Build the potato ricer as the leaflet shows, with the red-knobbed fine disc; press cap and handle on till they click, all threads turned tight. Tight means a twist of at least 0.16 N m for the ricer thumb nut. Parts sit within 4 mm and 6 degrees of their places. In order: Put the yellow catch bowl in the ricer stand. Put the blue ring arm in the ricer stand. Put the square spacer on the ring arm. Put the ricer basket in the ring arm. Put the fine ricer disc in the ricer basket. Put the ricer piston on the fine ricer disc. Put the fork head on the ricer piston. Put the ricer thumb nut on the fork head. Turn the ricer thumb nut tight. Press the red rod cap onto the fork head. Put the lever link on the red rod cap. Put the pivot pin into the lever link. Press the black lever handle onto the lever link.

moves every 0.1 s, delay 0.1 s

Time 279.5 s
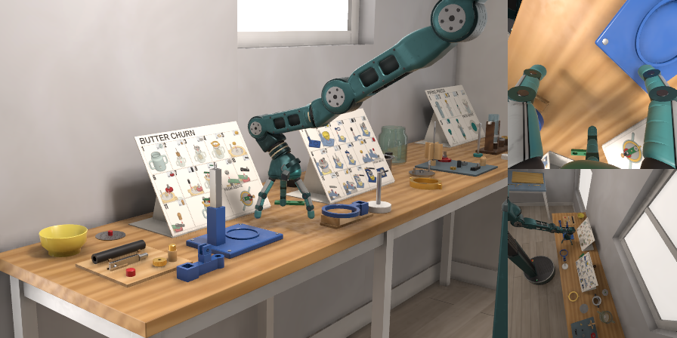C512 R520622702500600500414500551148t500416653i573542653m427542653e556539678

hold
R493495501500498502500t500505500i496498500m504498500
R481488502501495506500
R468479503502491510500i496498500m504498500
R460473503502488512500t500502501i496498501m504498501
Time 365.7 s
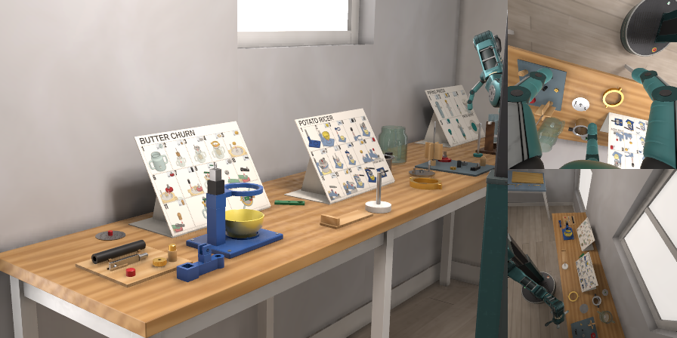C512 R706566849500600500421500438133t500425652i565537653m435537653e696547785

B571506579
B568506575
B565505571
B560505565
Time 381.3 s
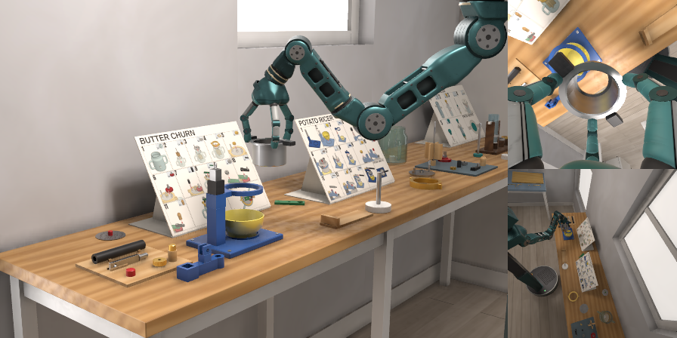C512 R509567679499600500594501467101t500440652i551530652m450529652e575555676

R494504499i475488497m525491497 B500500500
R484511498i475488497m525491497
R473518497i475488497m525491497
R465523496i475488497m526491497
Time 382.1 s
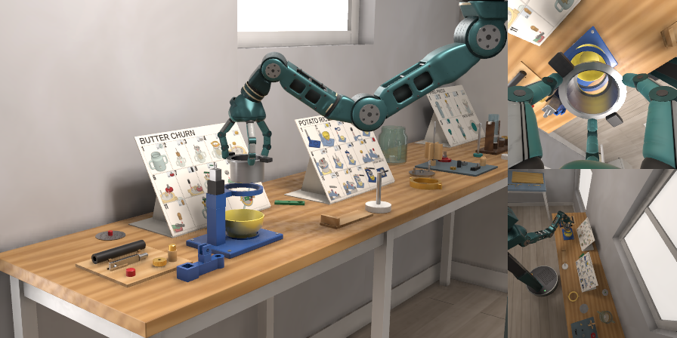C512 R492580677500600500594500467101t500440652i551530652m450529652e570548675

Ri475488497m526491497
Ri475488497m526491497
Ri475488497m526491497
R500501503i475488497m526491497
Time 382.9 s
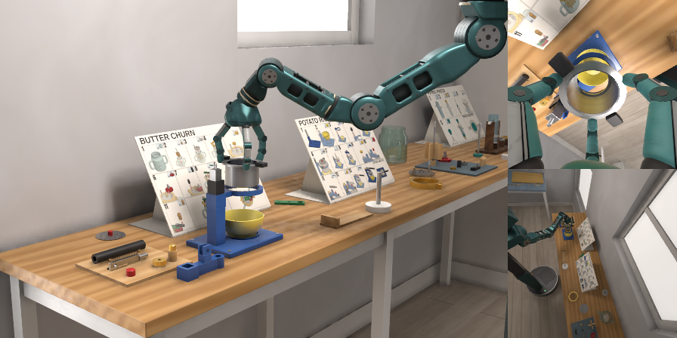C512 R491582681498600501595502468101t500440652i551530652m450529652e570549677

R500507499i475488497m526491497
R500507499i475488497m526491497
R500506499i475488497m526491497
R501505500i475488497m526491497
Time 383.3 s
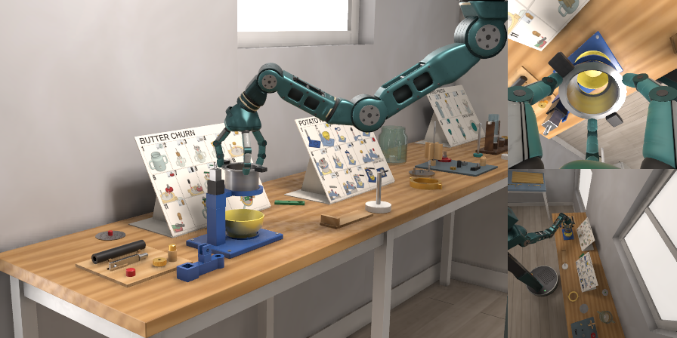C512 R491585680498600501595502468101t500440652i551530652m450529652e571550676

Ri475488497m526491497
Ri475488497m526491497
Ri475488497m526492497
Ri474488497m526492497
R500504500i474488497m526492497
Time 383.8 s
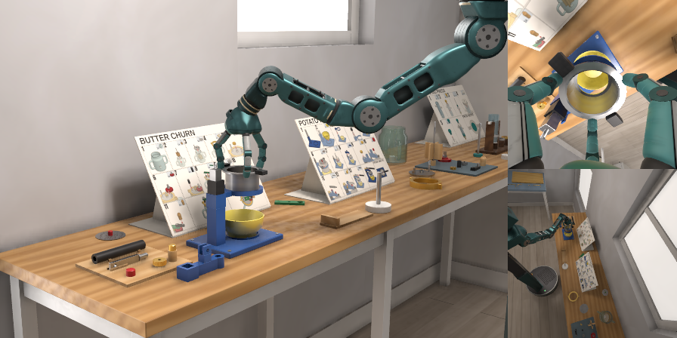C512 R491586680498600501595502468101t500440652i551530652m450529652e571551676

R500514500i474488497m526492497
R500521500i474488497m526492497
R500521500i474488497m526492497
R501516500i474488497m526492497
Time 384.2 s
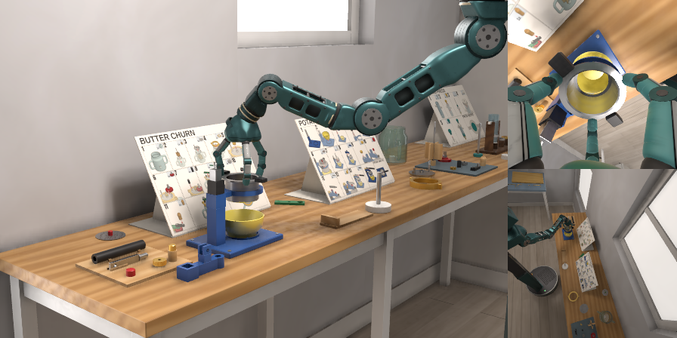C512 R491594680498600501595502468101t500440652i551530652m450529652e573553677

R501511500i474488497m526492497
R500506500i474488497m526492497
Ri474488497m526492497
Ri474488497m526492497
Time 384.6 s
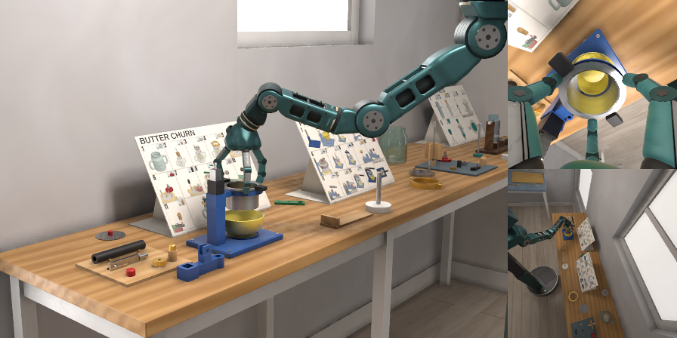C512 R491597680498600501595502468101t500440652i551530652m450529652e573554677

Ri474488497m526492497
Ri474488497m526492497
Rt500508500i487494500m513496500
Rt500499500i500500501m500500501
Ri501500500m499500500
Rt500499500i501501500m499501500
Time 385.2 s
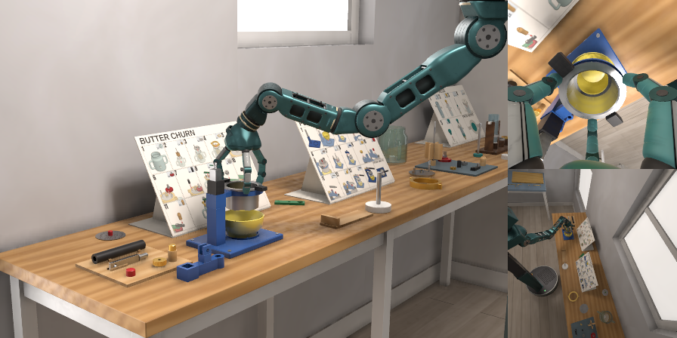C512 R491597680498600501595502468104t500439652i553530653m449530653e573554677

Rt500498500i501501500m499501500
R500501500t500497500i502501500m498501500
Rt500492500i507504500m492504500
Rt500491500i508504500m491505500
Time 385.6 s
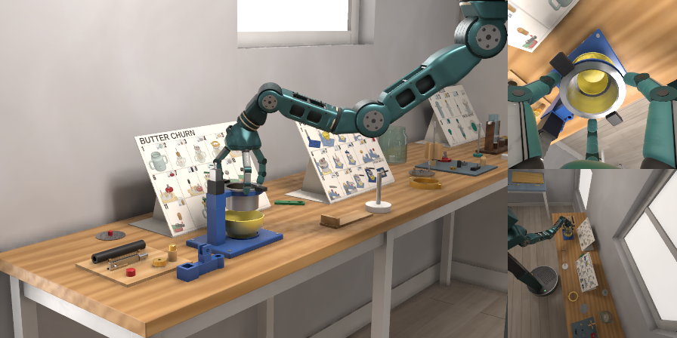C512 R491597680498600501595502468111t500435653i555532653m446531653e573554677

Rt500494500
hold
hold
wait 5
R501487500
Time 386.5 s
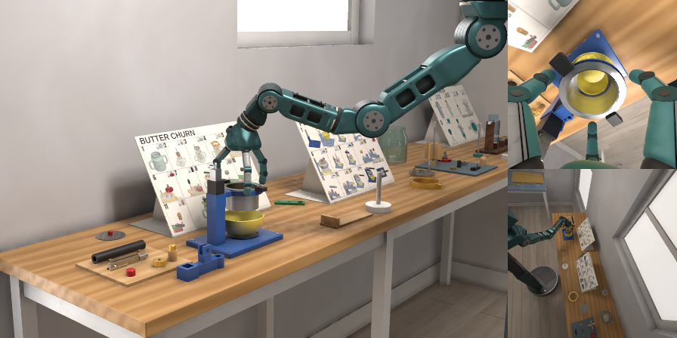C512 R491597680498600501595502468124t500430653i561535653m439535653e573554677

R502475502t500505500i498499500m502499500
R508471512500503500500t500511500i494496500m507496500
R515475524500505499500t500513500i490494500m510494500
R522480534500507499500t500508500i490494500m510494500
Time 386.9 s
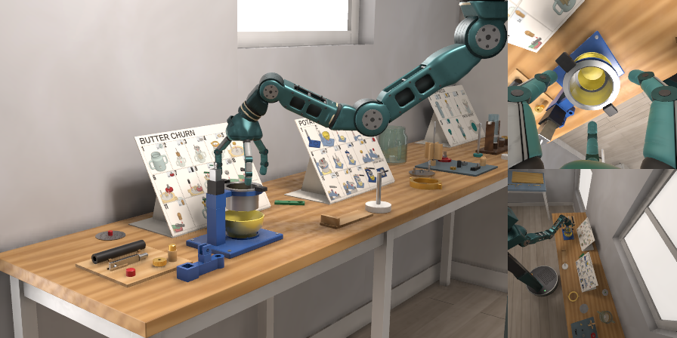C512 R493588684498600501594503465114t500437653i557533653m443533653e573554679

R525485540500509499500t500504500i490494500m510494500
R527488542500510499500t500502500i490494500m510494500
R527489542500510500500t500504500i490494500m510494500
R527489542500509500500t500506500i490494500m510494500
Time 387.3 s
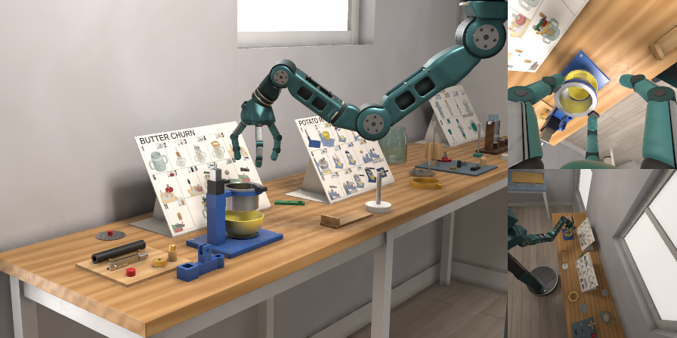C512 R504582700498600501588502453090t500443653i545526653m455526653e578558687

R527489541500509499500t500508500i490494500m510494500
R525488540500509499500t500510500i489494500m511494500
R524490538500509499500t500512500i489494500m511494500
R519492530500507499500t500512500i489494500m511494500
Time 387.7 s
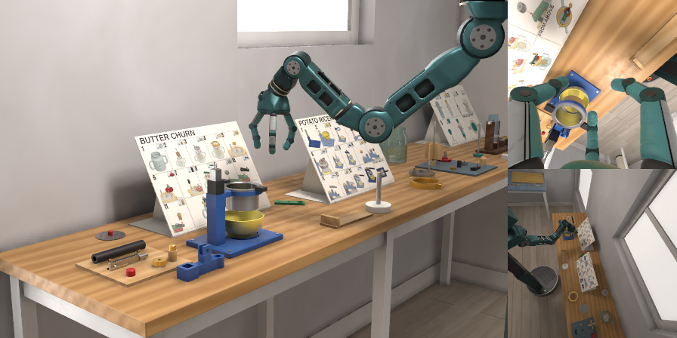C512 R514577717498600501581502442065t500454653i533519653m467519653e581560695

R513494521501505499500t500512500i490495500m510494500
R506496511t500513500i495497500m505497500
R502499503t500507500i498499499m502499499
Rt500505498i492495497m508495497
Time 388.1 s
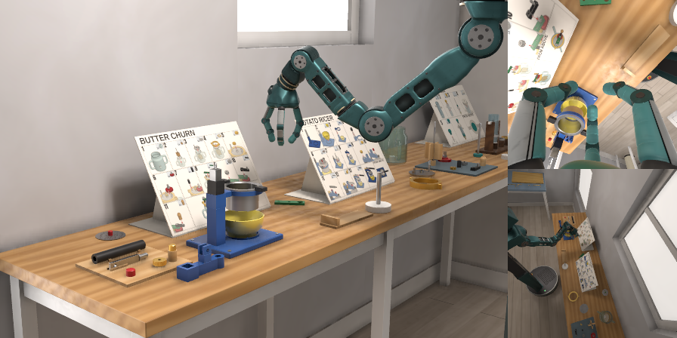C512 R519575725499600502578502437039t500469653i523513653m477513653e582560698

Rt500502500i499499500m501499500
Rt500503499i498499499m502499499
Rt500508498i493496497m507496497 B500500506
Rt500501501i502501501m498501501 B500500516
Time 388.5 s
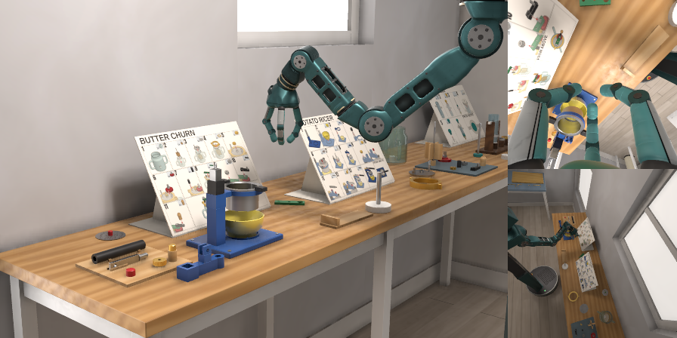C512 R519575725499600502578502437032t500473652i520511651m480511651e582560697

Rt500500501i499500500m501500500 B500500529
R500500498i505503502m495503502 B500500540
B500500551
R500500498 B500500560
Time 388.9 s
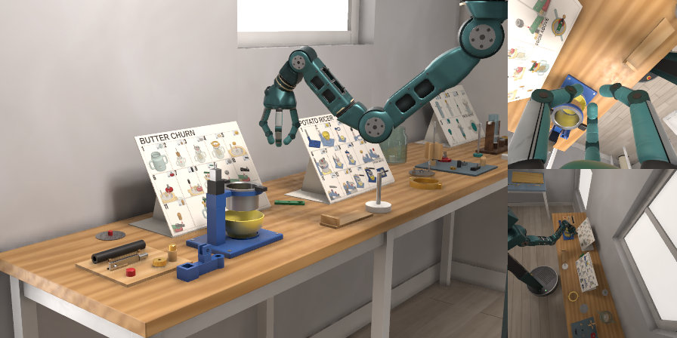C512 R515575712499600502583502445030t500475652i520511652m480511652e580560689

B500500567
B500500573
B500500578
R500500499 B500500581
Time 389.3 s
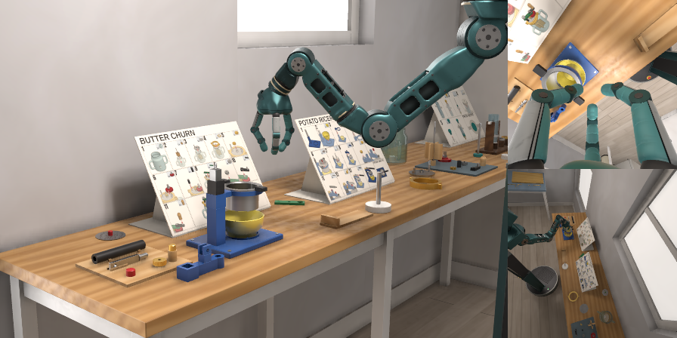C512 R511575681498600502593502463033t500475652i521512652m479512652e579560671

B500500581
B500500580
B499500578
B499500573
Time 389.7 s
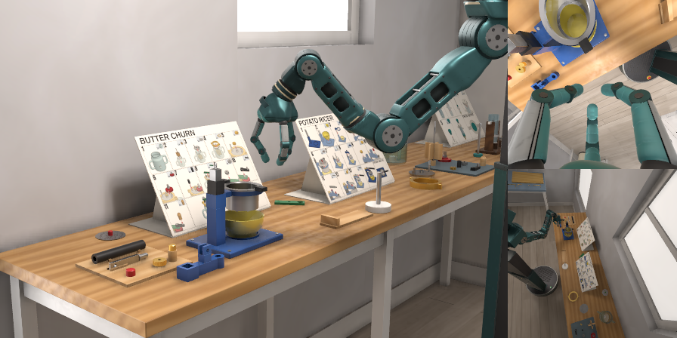C512 R514575646498600501599502485033t500475652i521512652m479512652e582560652

B500500567
R500499501 B500500559
B500500549
R499500501 B500500539
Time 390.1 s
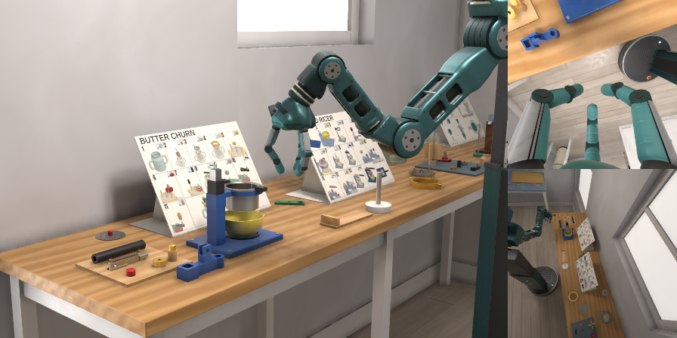C512 R522575619498600501600502504033t500475652i521512652m479512652e588560638

B500500528
R500500502 B499500517
R500500502 B501500505
B507500495
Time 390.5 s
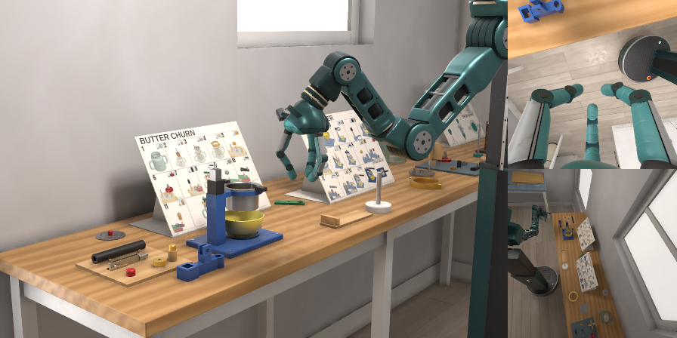C512 R527575609498600501599502511033t500475652i521512652m479512652e590560634

B516500486
B526500478
R496502498 B535499470
R496502499 B543499463
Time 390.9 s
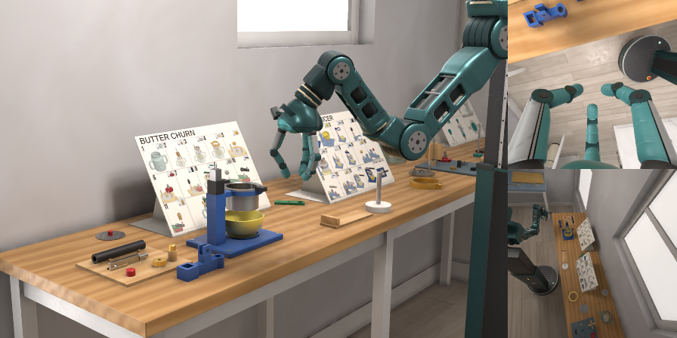C512 R519574610497600500600503508033t500475652i521512652m479512652e580560633

B551498458
B558498454
B563497450
R498501500 B567497447
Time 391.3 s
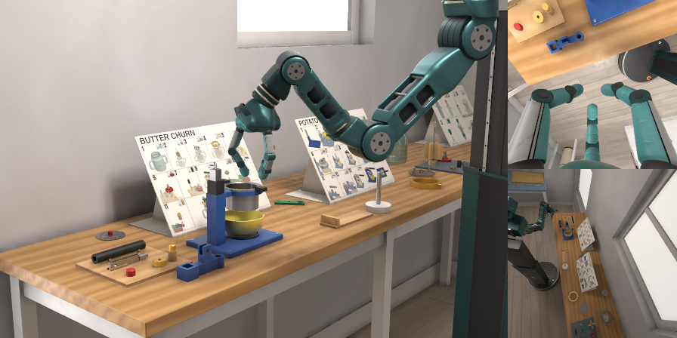C512 R493574616498600501600502495033t500475652i521512652m479512652e555560631

B570496444
B571496443
B572496444
B570496446
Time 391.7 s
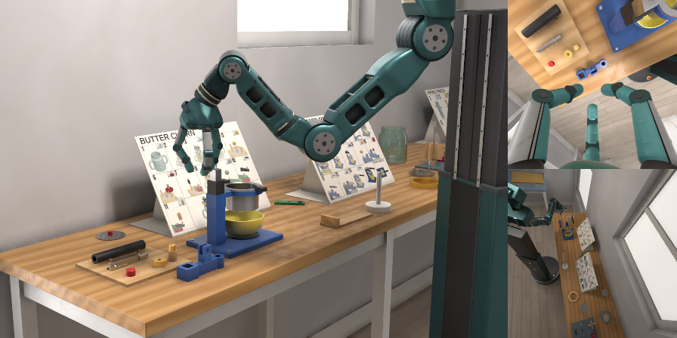C512 R460575629498600501598502479033t500475652i521512652m479512652e524560633

B567496448
B564496451
B559497457
B552498461
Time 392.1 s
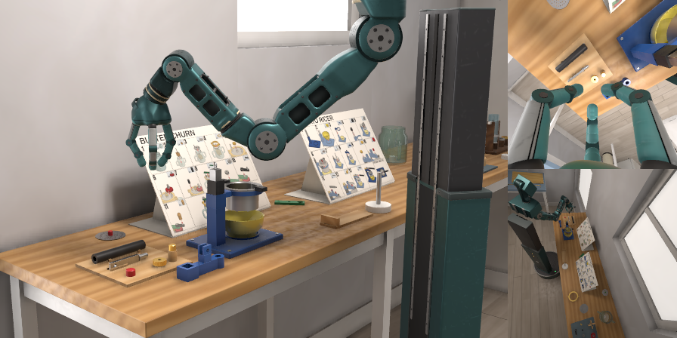C512 R431575645498600502593502464033t500475652i521512652m479512652e496560639

B545498467
B537498472
B528499479
R502499499 B518499488
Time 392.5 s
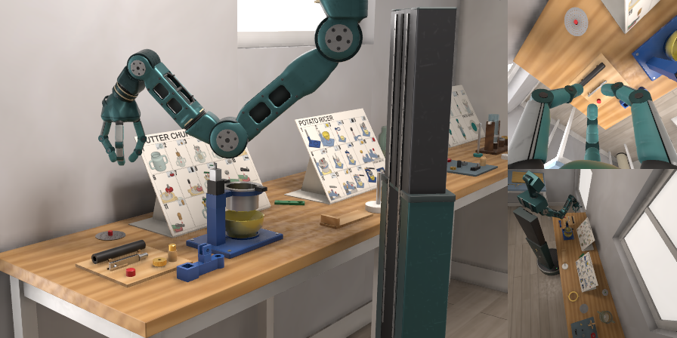C512 R414575658499600502589502455033t500475652i521512652m479512652e480560645

B508499495
hold
hold
hold
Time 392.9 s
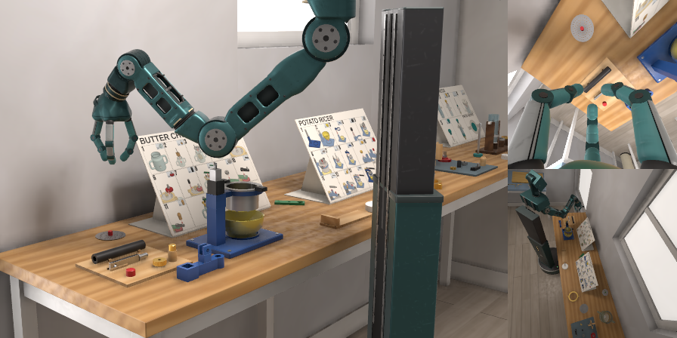C512 R411575659499600502589502454033t500475652i521512652m479512652e478560645

hold
hold
hold
hold
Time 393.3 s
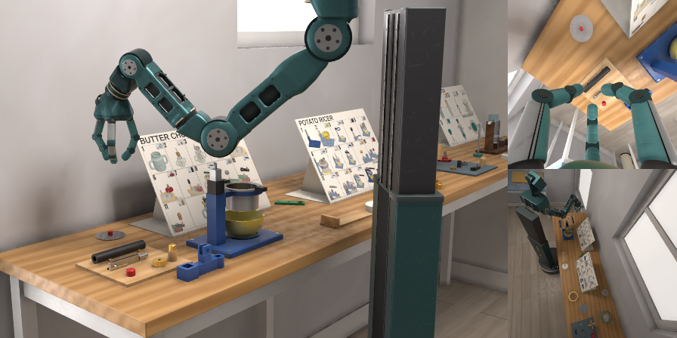C512 R411575660498600502589502454033t500475652i521512652m479512652e478560645

hold
R502502487500497500500
R503505472500494500500
R505508458500492500500
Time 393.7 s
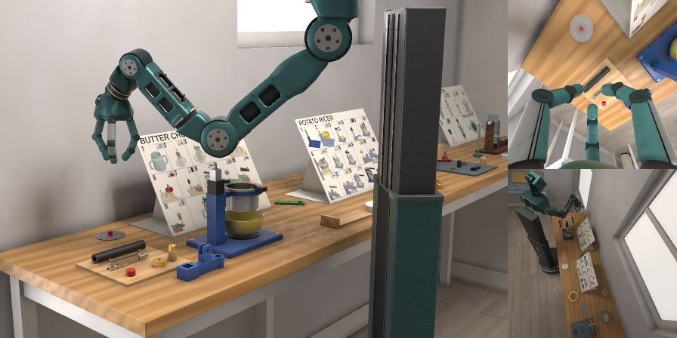C512 R412575656498600502590502457033t500475652i521512652m479512652e479561643

R506508451500490500500
R507509447500489499500
R506509447500489499500
R506510448499489500500
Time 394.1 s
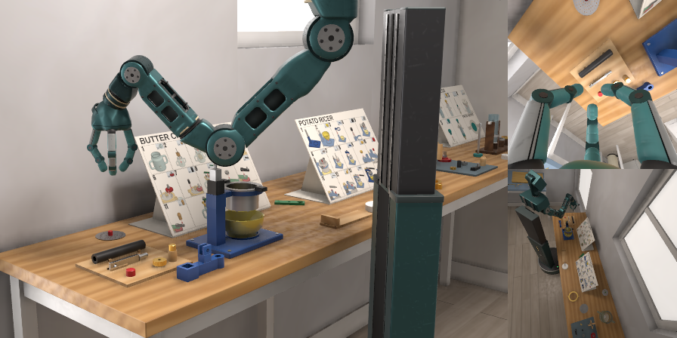C512 R415579636499600502595502470033t500475652i521512652m479512652e483565632

R506510448499489500500
R507510448499489500500
R507510447500489500500
R506509447500489500500
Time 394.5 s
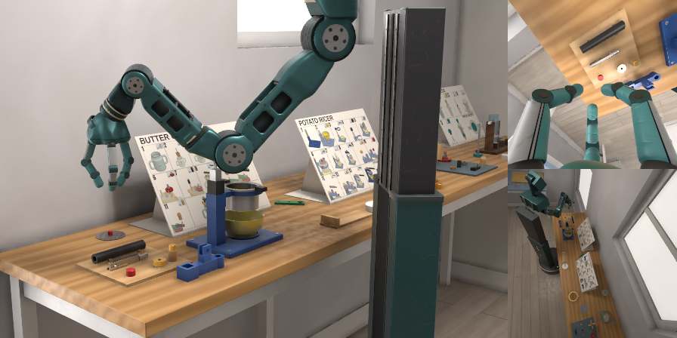C512 R417583614499600501599502486033t500475652i521512652m479512652e487566623

R506509447499489499500
R506509448499489499500
R507509448499489500500
R506509448499489500500
